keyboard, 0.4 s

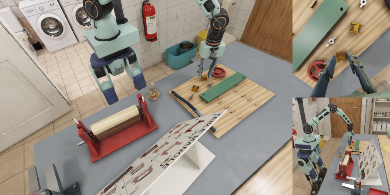R 263 536 607, 0 100 0, -100 0 0, 39. Base. Camera 1407, -8 75 66, 99 11 0

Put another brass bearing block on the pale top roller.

> f10
